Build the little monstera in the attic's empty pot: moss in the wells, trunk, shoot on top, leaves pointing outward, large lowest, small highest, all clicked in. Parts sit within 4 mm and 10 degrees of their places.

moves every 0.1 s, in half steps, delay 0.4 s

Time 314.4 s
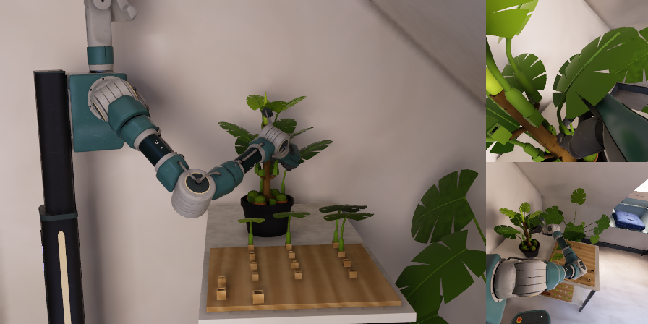C511 R527590724464554576591502542004t514533624i516559626m507545562r490543556l478542551e468590620

R511502440500502500500m499499508r500498507l501498505
R509504429500506500500i500502501m499500505r500500504l500500504
R504504412502512501500t501499501i500501501m500501504r500500504l500500502
R500504400502514501500m500500502r500500502l500500502
R498504395501516503500m500500502r500500502
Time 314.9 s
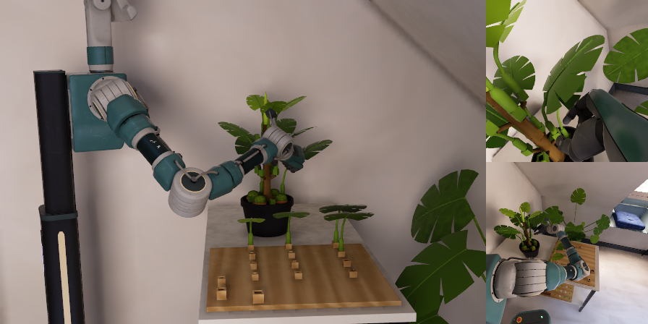C511 R530589715464554576591502542013t514527624i515566625m507544565r490542558l478540553e466588615

R499506393503518503500m500500502
R497508392504520501500m500500502r500499501l501500501
R496510394504520501500m500500502r500499501
R496510394502520501500
R498512395504520501500r500499501l500499501
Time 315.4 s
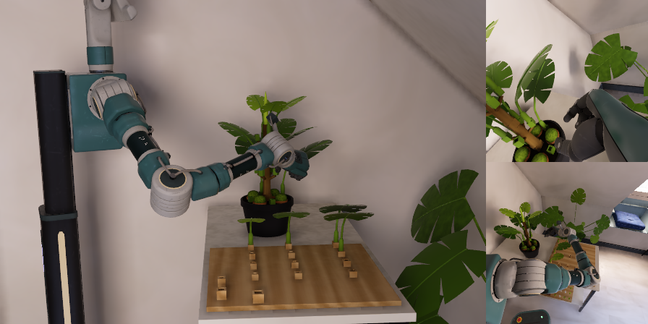C511 R532590691471553580595503532016t515525625i515569626m506544572r490541564l478540558e455583600

R498518395504520501500
R499524397504522501500r500500501
R500532402504524499500
R502540407506524500500
R505546423506522500500
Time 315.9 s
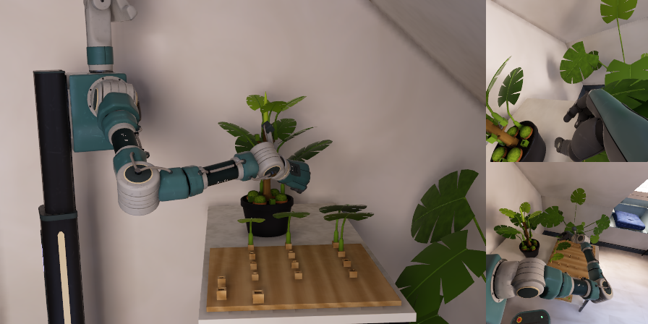C511 R532592663486550585599503514016t515525625i515569626m506544574r490540565l479539559e439579588

R511548442504522501500
R517554464502522501500
R525560479503524499500
R536568500503526499500
R548572520502528501500
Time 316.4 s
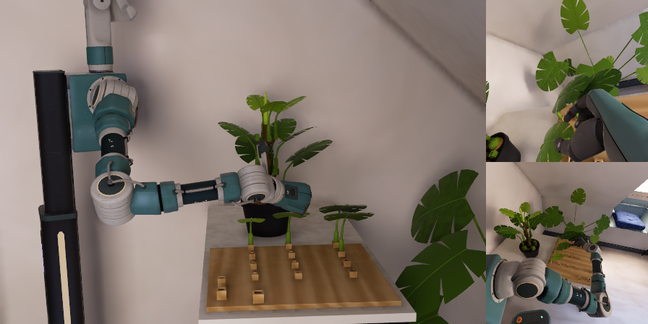C511 R534601638504546589600504494016t515525625i515569626m506544574r490540566l478539559e426585589

R558568538500528500500
R562560551500526500500
R561548554497522501500
R554540550497520501500
R544528542497516501500
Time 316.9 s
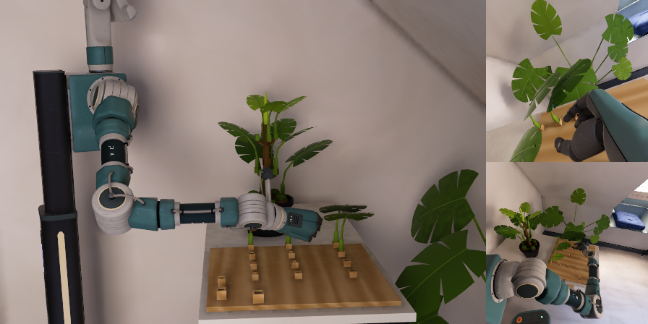C511 R544618635525543586595505470016t515525625i515569626m506544574r490540566l478539559e427595598

R533520533498510499500
R517510519498506499500
hold
R497500501
hold
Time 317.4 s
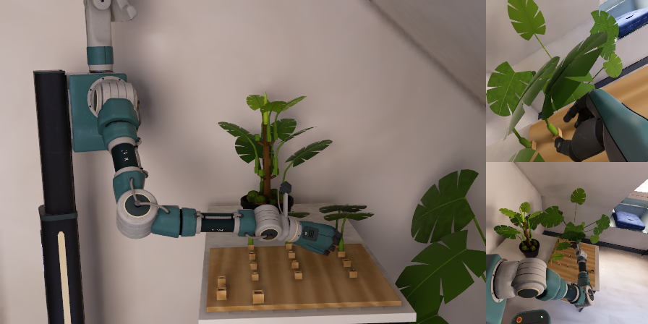C511 R559629647539544581589505454016t515525625i515569626m506544574r490540566l478539559e438600607

R501502503
R509508512
R515516523
R519520530502500501500
R521522531
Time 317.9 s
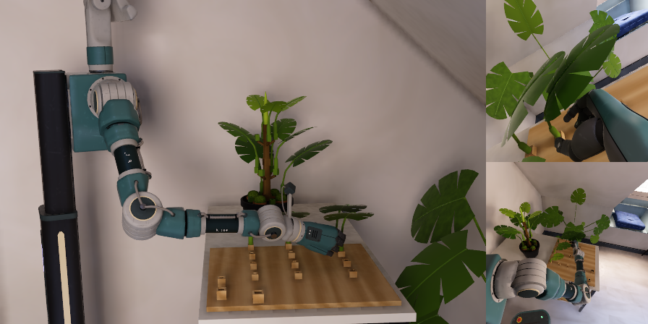C511 R561630648541545580588504452016t515525625i515569626m506544574r490540566l478539559e438601608

R519520528
R515516523
R508510514
hold
hold
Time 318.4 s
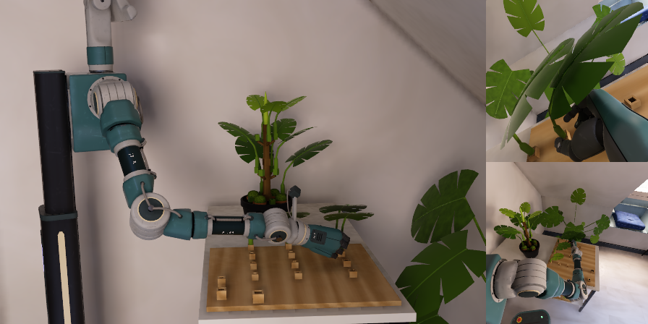C511 R565634653541544580588505453016t515525625i515569626m506544574r490540566l478539559e442603613

Rt500504500i500496500
Rt500506500i500494500
Rt500506500i500494500
Rt500506500i500493500
Rt500506500i501494500
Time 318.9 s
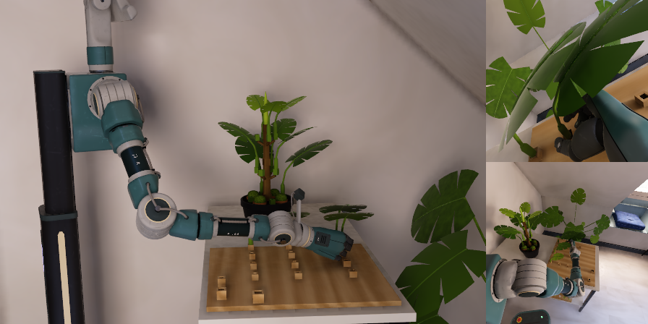C511 R567636656541544580588505452016t515525625i515569626m506544574r490540566l478539559e445604616

Rt500506500i501493500
Rt500502499i501497499
Rt500507497i501491497m500500499r500500499l500500499
Rt501514495i502485494m500500497r500500497l501500497
Rt502519493i503482493
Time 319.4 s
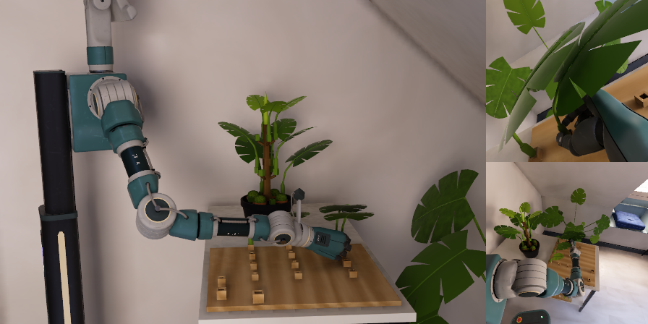C511 R567636656541544580588505452003t515534625i516560626m506544574r490540566l478539559e445604616

R497498501t502518494i503483493m500500497r500500497l501501497
R497492501504500499500m500500497r500500497l501501497
R498486499507500498500m500500497r500500497
R499488497509500499500m500500497r500500497l500500498
R499492497509500499500
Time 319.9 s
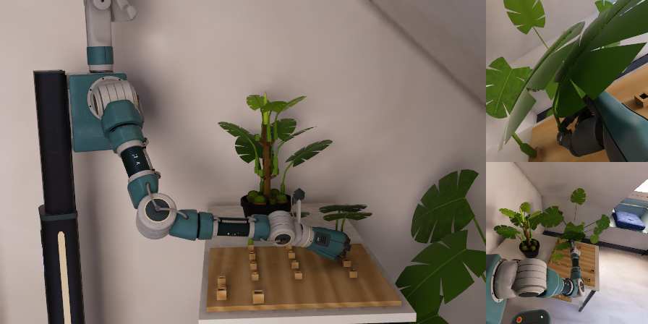C511 R567636656541544580588505452001t515535624i516558626m506544571r490540564l479539557e445604616

R498496499506500500500m500500497r500501497l500500498
hold
hold
Rm500500497r499501498l500501499
hold
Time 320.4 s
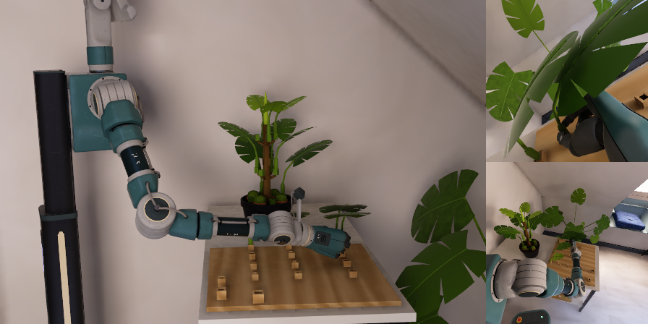C511 R567633656541539583588508453000t515535624i516557625m507544567r490540560l479540553e445603615

hold
R497500503i503484494m500501499r500502499l500501499
hold
hold
hold
R497494501504500499500
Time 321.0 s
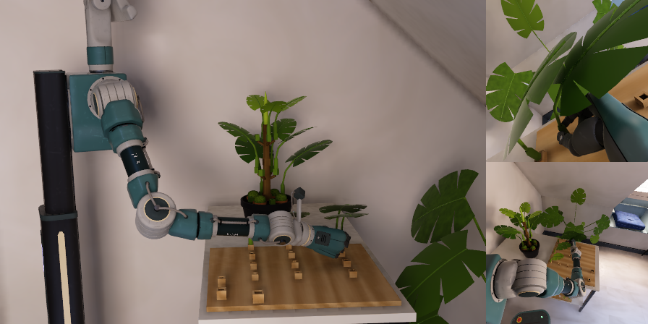C511 R567633655541538583588508453000t515536624i516557625m507544563r490542556l478541551e445603615

R499490497508500501500
R500488489
R499488480e500488483
R498490471
R494492464501500498500
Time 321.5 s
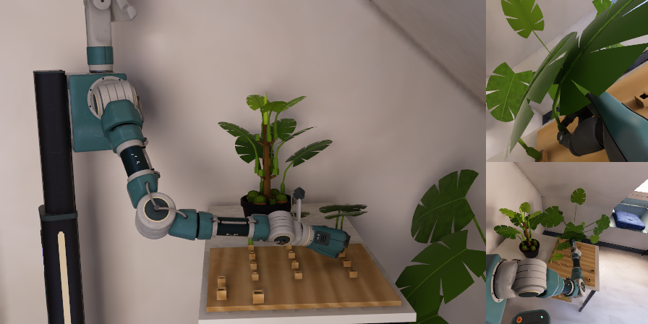C511 R567633656541537583588509453000t515536624i517557625m507545563r490543556l478542551e445603615

R485488454501502496500t503516494
R473480445501502496500
R460464441502502494500
R450450444502504494500
R446432457497502497500
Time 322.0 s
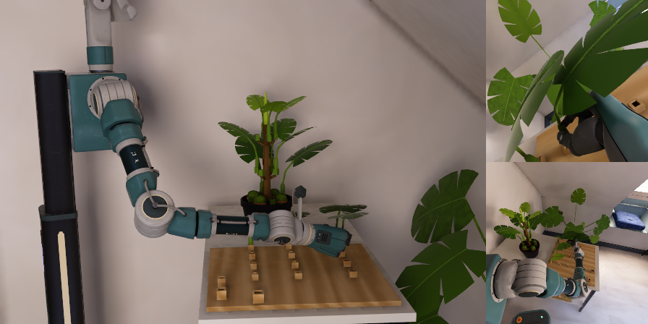C511 R567630650541535584588510453000t515536624i517557625m507545563r490543556l478542551e444601612

R445418476494500498500
R448414502494498500500
R455420524493496502500
R467430539493494502500
R472442547493494502500
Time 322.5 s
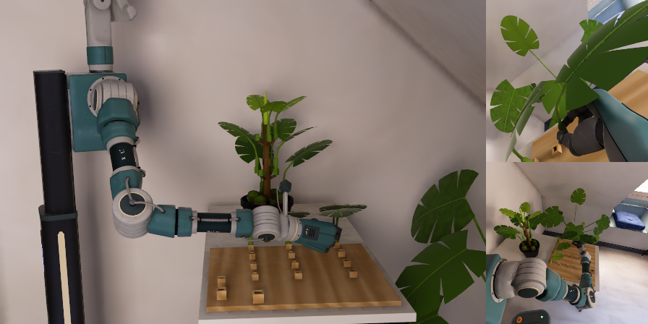C511 R557619635544533583587507451000t516537624i517557625m507545563r490543556l478542551e432596600

R473454556491496501500
R474462565491494501500
R473472580491492501500
R470482593493492502500
R467494603494490500500
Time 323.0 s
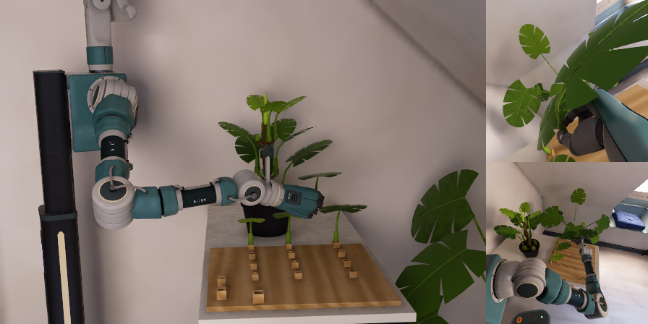C511 R546599642541540582589504454000t516537624i517557625m507545563r490543556l478542551e425590592

R467502607492490499500
R467512607492490499500
R467516607494490500500
R466522605496490501500
R466524605496490499500
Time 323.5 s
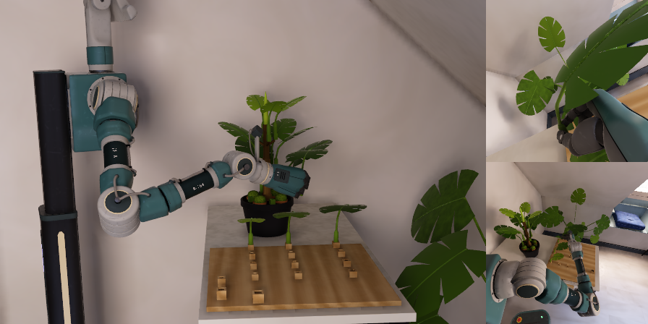C511 R539594662536546581591502459000t516537624i517557625m507545563r490543556l478542551e427596599

R467528603494490498500
R467528601494490498500e504532559
R468526593496490499500e503526556
R472524581498492499500e500522551
R479520565498494499500e499518544
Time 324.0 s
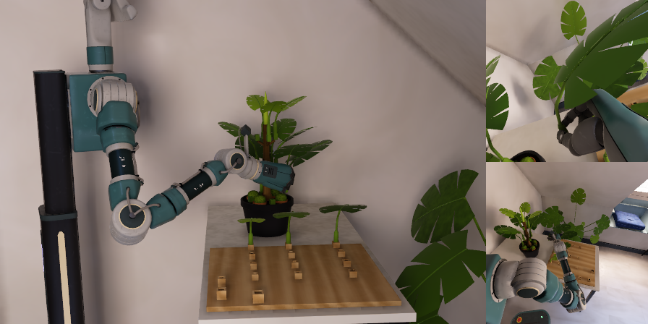C511 R530598689529550582594500466000t516537624i517557625m507545563r490543556l478542551e430607614

R485518548498496499500e499512532
R490510526
hold
hold
R497502501
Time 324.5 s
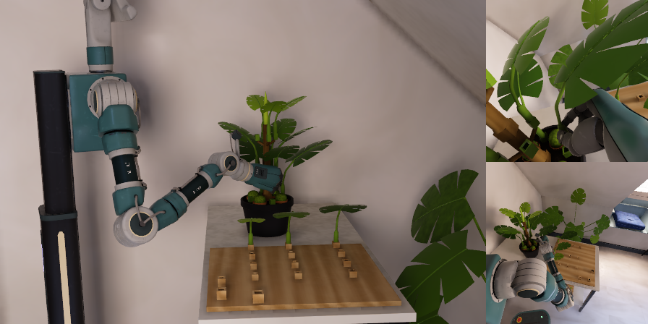C511 R523605712524552582596498473000t516537624i517557625m507545563r490543556l478542551e430614629

R497504501498500499500
R497512501496506499500
R496518501494512498500
R494516500
R496510501498504499500
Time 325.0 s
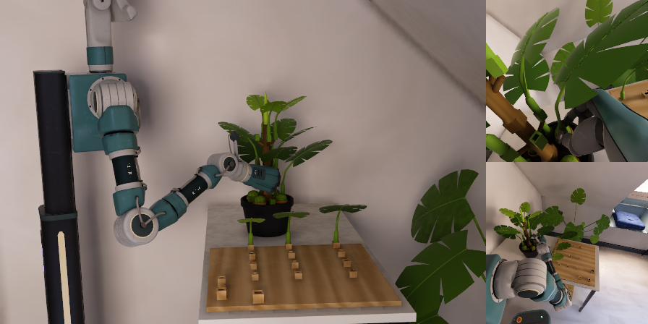C511 R522606715523553582597498474000t516537624i517557625m507545563r490543556l478542551e429615631

hold
R499504502
hold
hold
R497502503
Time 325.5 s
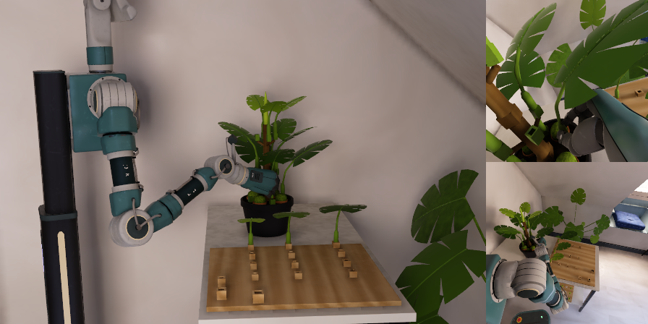C511 R522609714528555579595496469000t516537624i517557625m507545563r490543556l478542551e425617635

R497504503502500501500
R499508504
R499508502
R497508501
R498508499
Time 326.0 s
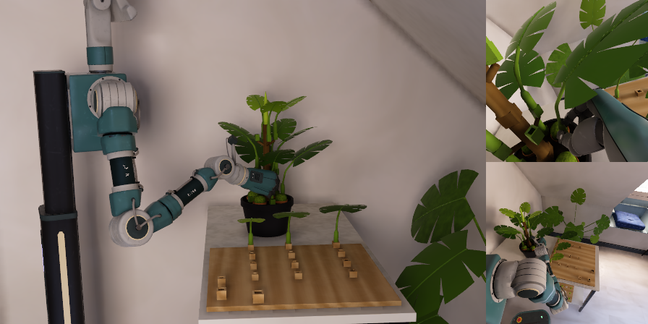C511 R522609715528555579595496469000t516537624i517557625m507545563r490543556l478542551e425617635

hold
R499504502
hold
R497502501
R497502501
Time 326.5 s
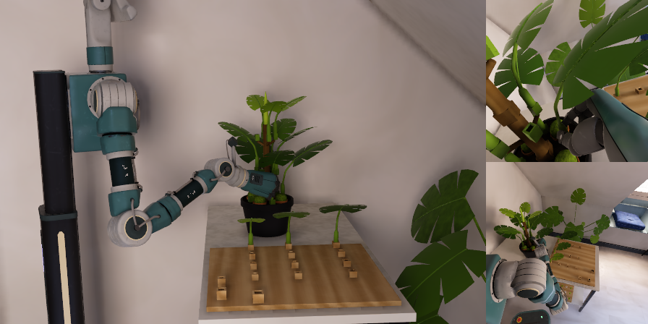C511 R522611715528554579595497469000t516537624i517557625m507545563r490543556l478542551e424617635

R497508501501502498500
R497514501
R497516501t502515495i502483493
R499512502
R499508502
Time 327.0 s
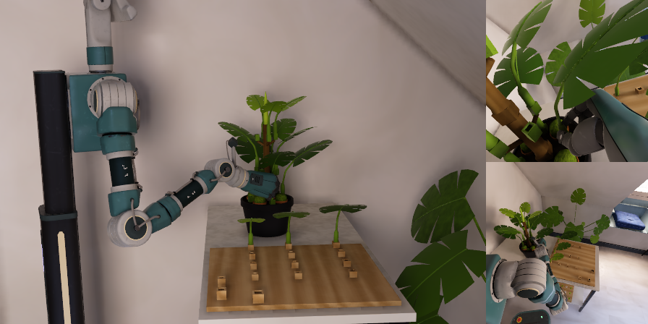C511 R522611715529554579595496468000t516537624i517557625m507545563r490543556l478542551e424617635

R497508501
hold
hold
R499512504t502520492i504478490
R497516503t502521492
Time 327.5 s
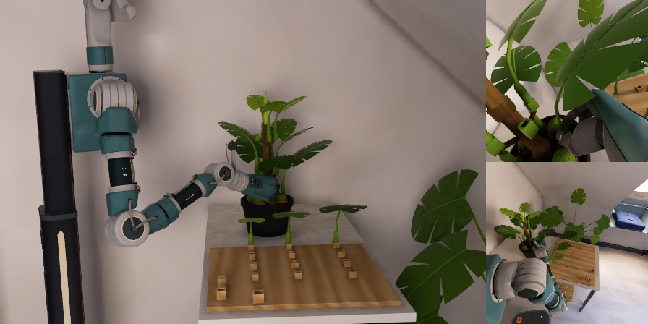C511 R522613714529553579595496468001t517536624i516557625m507545563r490543556l478542551e423617635

R497520503i504477490
R499520504t500521492
R499520504
R499518504
R499512504
R499504504
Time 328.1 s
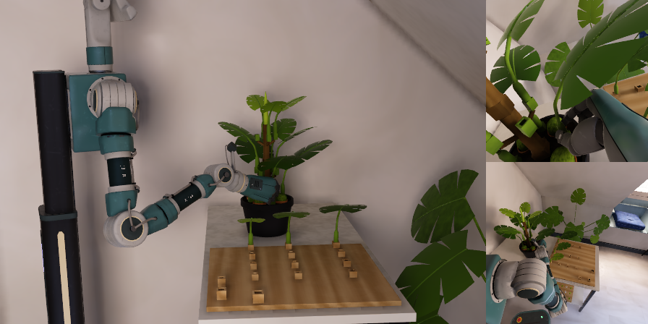C511 R522614714530553580595495468001t519536624i518558626m507545563r490543556l478542551e422617635

R499500504
R499496504
R497496503
hold
hold
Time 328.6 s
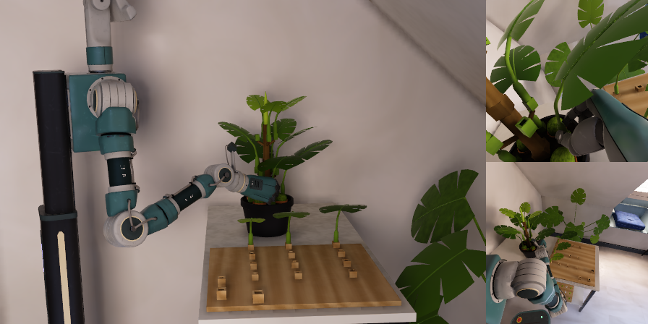C511 R522614714530553580595495468001t518536624i516558626m507545563r490543556l478542551e422617635

Rt501511497i502487496
R497500501t501500500i500499500
Rt500499500i500501500
R496500499t500498500i500501500
R491492484i500501499
R486482469t501498499i500502499
R484476458t500492500i499508499m500498503r500498504l500499503
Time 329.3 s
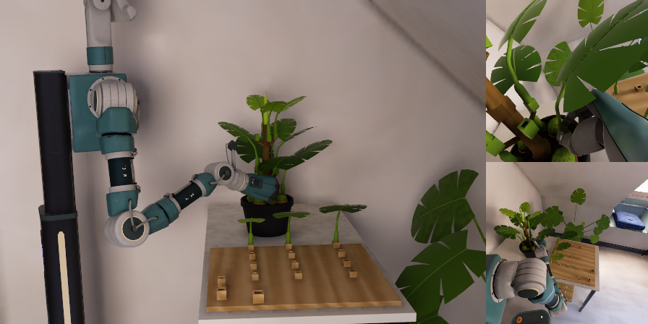C511 R522613714529554579595496468003t516535625i516560626m507545563r490543556l478542551e422617636

R482476455t500498500i500502500m500499504r500499503e492484452
R479484458494506500500t499494500i499505500m500499507r500498507l501498506e479490469
R474496467486514497500t500491500i500508500r500500504l501499503e467500497
R473512486478518496500t500485500i500514500r500500504e462512529
R473524505469518497500t500484500i500515500m500500502r500500502l500500502e467516550
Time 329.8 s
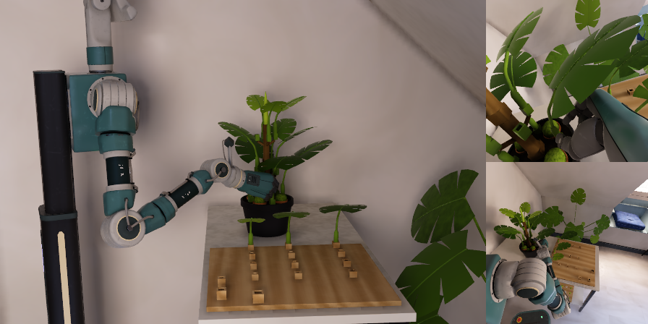C511 R519609708529554579595496468010t516530624i515565625m507544564r490542558l478541552e421616630

R472526518464516500500m499500504r500500502e477516558
R468522522463512501500e495512543
R468516524466508500500i500501500m500500503r500499501l500500502e513508524
R468510524466504500500r500499501e517506523
R470504525466502500500r500499501e518506528
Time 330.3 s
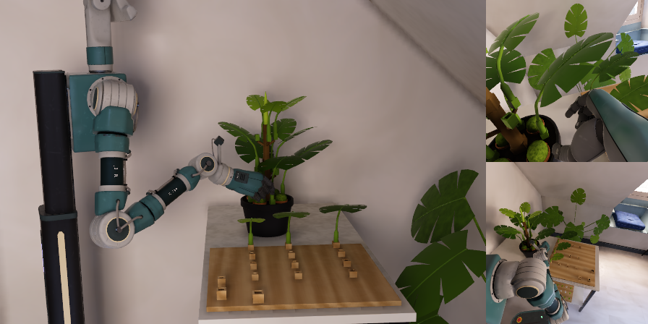C511 R513611702539566564590487458034t515513624i515581626m507544571r490541564l478539557e414616631

R468500529466498500500e527504520
R469496531467492498500l501500500e542500507
R471494532465486496500e540500506
R474496531468482495500e531500507
R478496530470480493500e523500506
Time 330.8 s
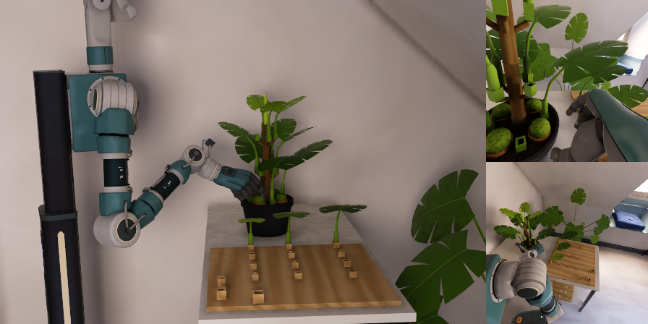C511 R505614707542582538587474459039t515510624i515583625m506544574r490540566l478539559e415619640

R483496530473476492500e511500504
R485498529476472491500e509498499
R490502528478472490500e516496487
R493506525481472489500e525492477
R495510526483472489500
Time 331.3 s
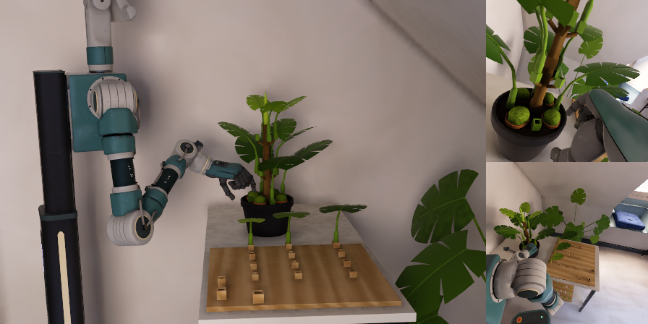C511 R499612714543588519590461481039t515510624i515583625m506544574r490540566l479539559e424619642

R498510523484474490500
R500508517488480491500
R500506513492484493500
hold
hold
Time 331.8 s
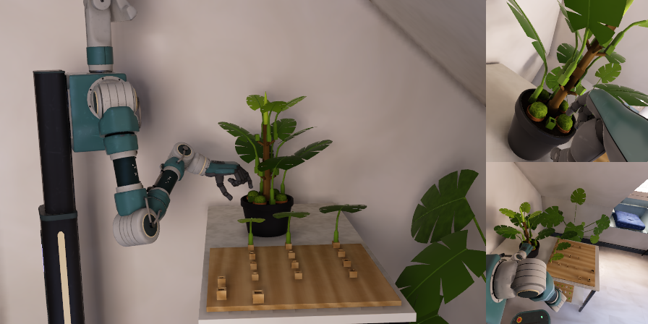C511 R497613721547587514586451514039t515510624i515583625m506544574r490540566l479539559e429617638

R497502501
hold
R499504502
R505514504
R512528507498498499500
R516536508
R516536508
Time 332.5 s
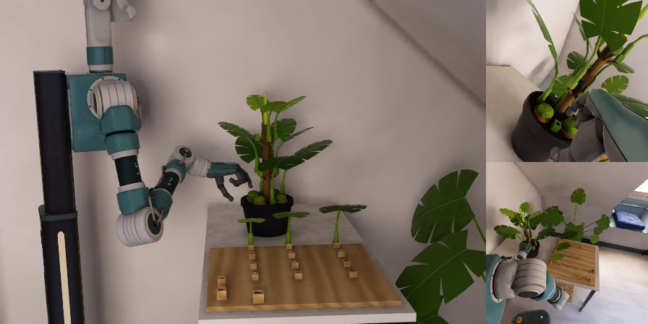C511 R497614723549586514583449521039t515510624i515583625m506544574r490540566l479539559e431616636

R514532507
R511526506
R505516504
hold
hold
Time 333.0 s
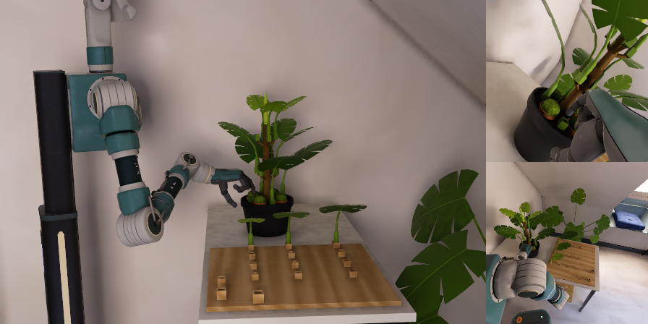C511 R501620724549586514583449523039t515510624i515583625m506544574r490540566l479539559e431616636

Rt500503500i500497500
Rt500505500i500495500
Rt500505500i500495500
Rt500504500i500495500
Rt500504500i500495500
Ri500495500
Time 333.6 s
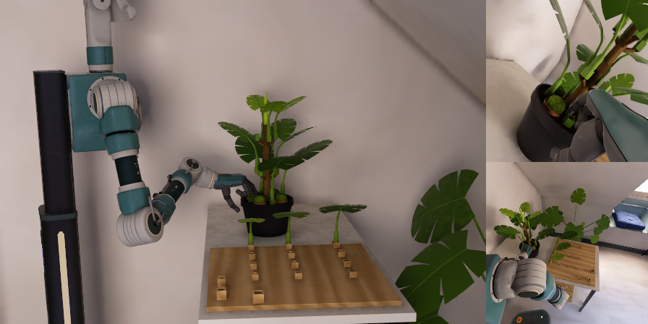C511 R502623725549586514583449523037t515511624i515582625m506544574r490540566l479539559e431616636

Rt500504500i500501500
Rt500504500i500501500
Rt500504500
Rt500508499i501489499m500500499
Rt502531491i504467490m500500497r500500498l500500498
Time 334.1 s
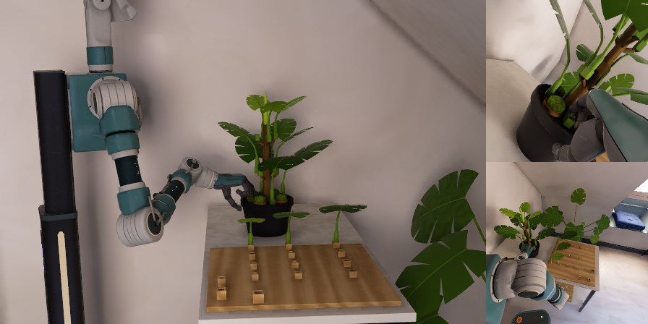C511 R502623725549586514583449523028t515517624i515576626m506544574r490540566l479539559e431616636

Rt506549477i508450476r500500497
R496498501t507554471i510448470m500500497l501500497
R482490498t507555469i510448470m500500497r500500497e499498496
R467482492m500500497r500500497l501500498
R452476480500494500500t506551470m500500497l500500498
R441474468501484498500t506548471i510442470m500500497r500500497l500500498
